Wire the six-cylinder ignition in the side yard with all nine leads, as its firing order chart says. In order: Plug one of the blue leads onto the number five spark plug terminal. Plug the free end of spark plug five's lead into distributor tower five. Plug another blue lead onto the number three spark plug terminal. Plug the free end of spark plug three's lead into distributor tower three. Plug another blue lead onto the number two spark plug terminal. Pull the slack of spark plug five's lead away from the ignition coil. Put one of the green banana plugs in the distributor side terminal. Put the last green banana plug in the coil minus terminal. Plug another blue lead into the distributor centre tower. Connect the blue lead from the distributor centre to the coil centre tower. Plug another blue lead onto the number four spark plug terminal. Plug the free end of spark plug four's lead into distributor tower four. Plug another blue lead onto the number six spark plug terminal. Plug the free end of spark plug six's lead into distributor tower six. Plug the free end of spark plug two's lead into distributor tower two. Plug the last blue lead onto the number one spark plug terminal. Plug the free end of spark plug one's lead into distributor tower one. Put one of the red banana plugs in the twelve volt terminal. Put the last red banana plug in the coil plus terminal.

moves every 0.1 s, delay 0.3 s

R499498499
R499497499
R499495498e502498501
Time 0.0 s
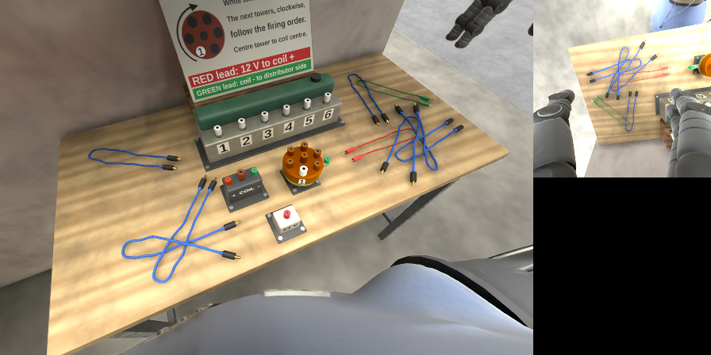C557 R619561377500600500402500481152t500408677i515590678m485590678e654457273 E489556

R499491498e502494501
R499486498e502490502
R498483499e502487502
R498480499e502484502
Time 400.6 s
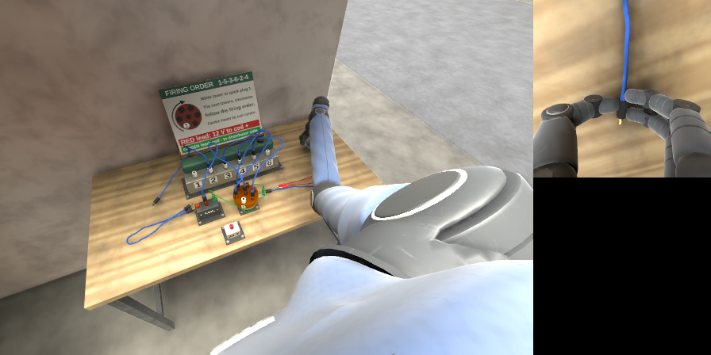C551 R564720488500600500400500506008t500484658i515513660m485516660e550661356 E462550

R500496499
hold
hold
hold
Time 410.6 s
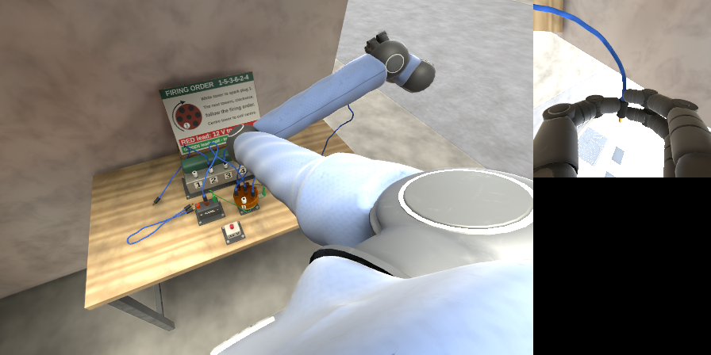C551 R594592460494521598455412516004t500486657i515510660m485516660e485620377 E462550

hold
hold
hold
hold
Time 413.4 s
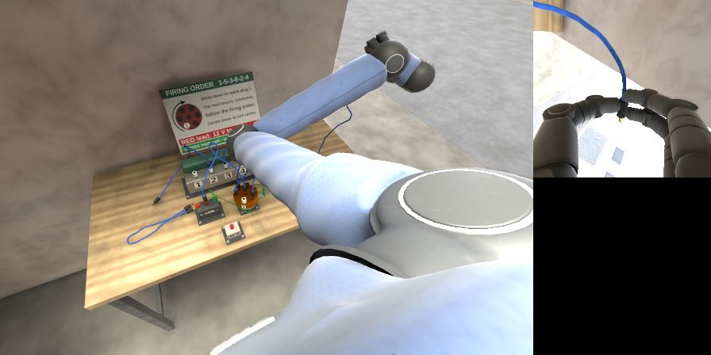C551 R594592460494521598455412516004t500486657i515510660m485516660e485620377 E462550

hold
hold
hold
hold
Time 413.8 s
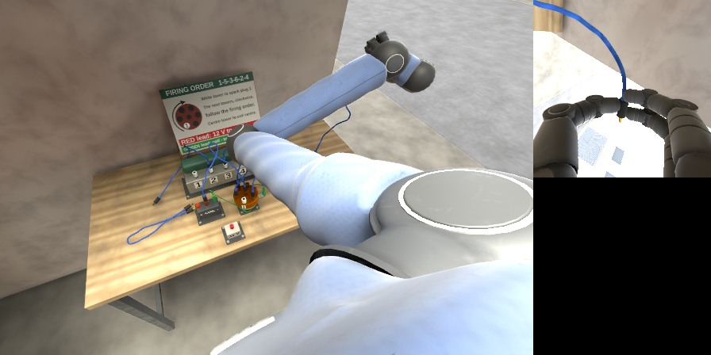C551 R594592460494521598455412516004t500486657i515510660m485516660e485620377 E462550

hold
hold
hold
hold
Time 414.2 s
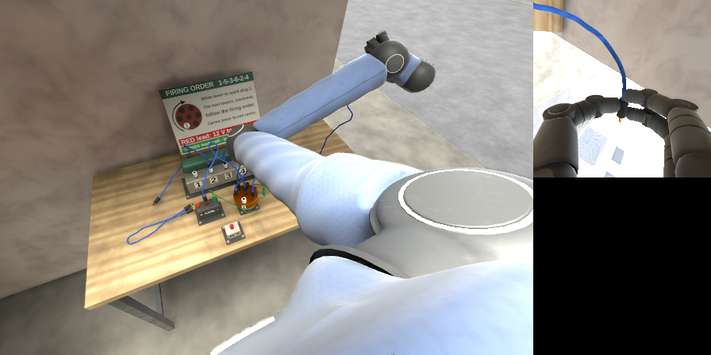C551 R594592460494521598455412516004t500486657i515510660m485516660e485620377 E462550

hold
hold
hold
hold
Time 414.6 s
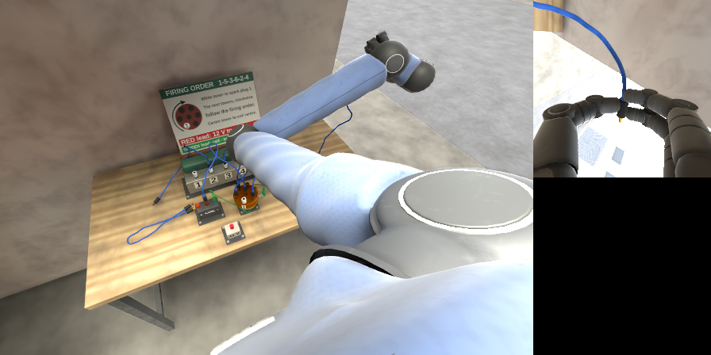C551 R594592460494521598455412516004t500486657i515510660m485516660e485620377 E462550

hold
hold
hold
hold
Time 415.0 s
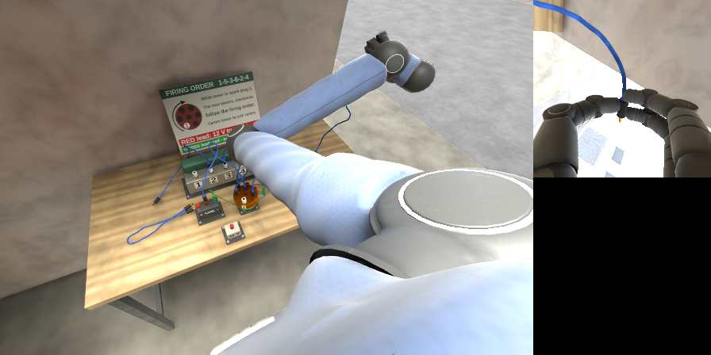C551 R594592460494521598455412516004t500486657i515510660m485516660e485620377 E462550

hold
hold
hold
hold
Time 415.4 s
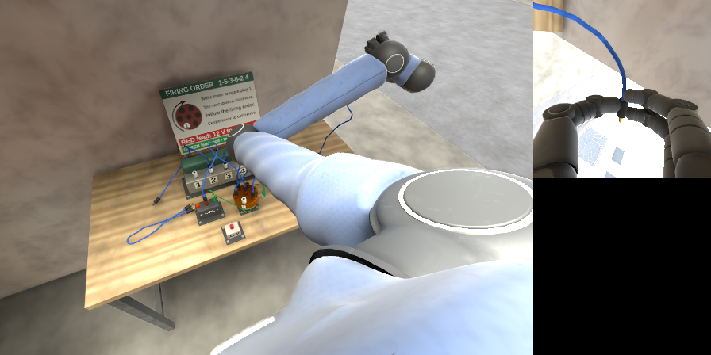C551 R594592460494521598455412516004t500486657i515510660m485516660e485620377 E462550

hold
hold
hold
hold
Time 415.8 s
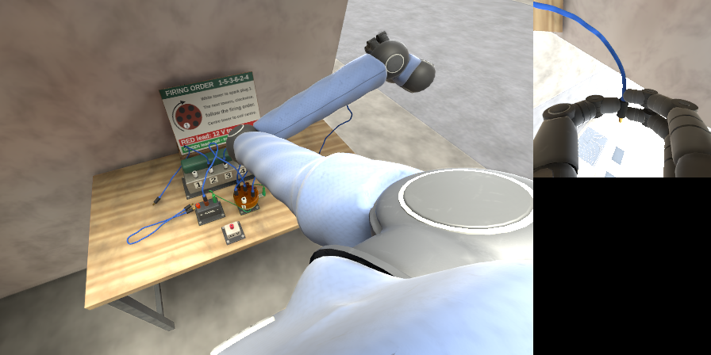C551 R594592460494521598455412516004t500486657i515510660m485516660e485620377 E462550

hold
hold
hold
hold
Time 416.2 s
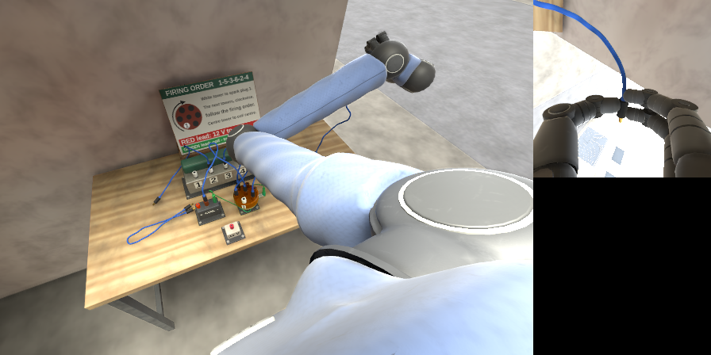C551 R594592460494521598455412516004t500486657i515510660m485516660e485620377 E462550

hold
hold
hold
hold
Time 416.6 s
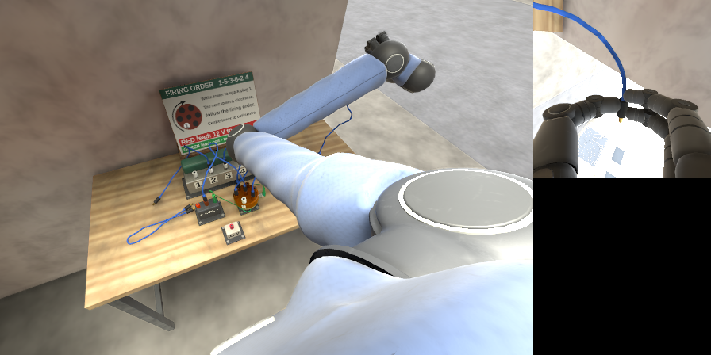C551 R594592460494521598455412516004t500486657i515510660m485516660e485620377 E462550

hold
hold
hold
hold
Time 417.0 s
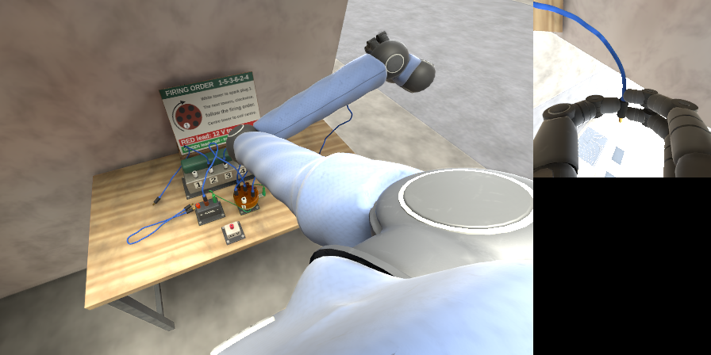C551 R594592460494521598455412516004t500486657i515510660m485516660e485620377 E462550

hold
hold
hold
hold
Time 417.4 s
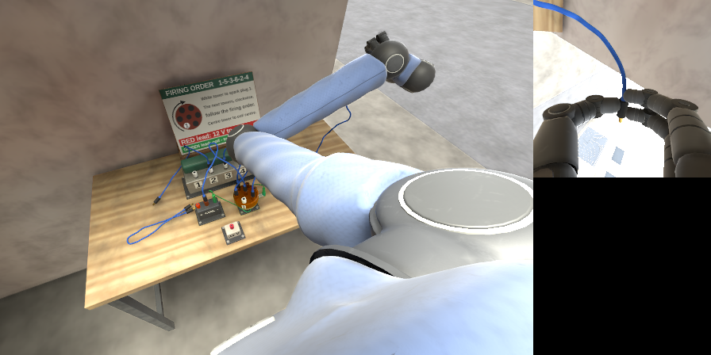C551 R594592460494521598455412516004t500486657i515510660m485516660e485620377 E462550

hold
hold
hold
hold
